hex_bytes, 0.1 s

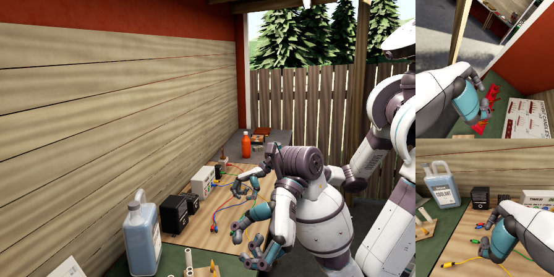R 120 649 1165, -24 83 -50, -90 1 45, 10, tips 24 37 133, 26 80 135, 8 54 93. L 35 402 505, -84 54 -3, -26 -34 90, 10, tips 24 -37 133, 26 -80 135, 9 -54 92. Base. Camera 1599, -2 28 96, 100 7 0

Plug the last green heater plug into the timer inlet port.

7B583E9117EC7B8825EA8800800800800800800800800800800800800800800800E9C800800800800800800800800800800800800
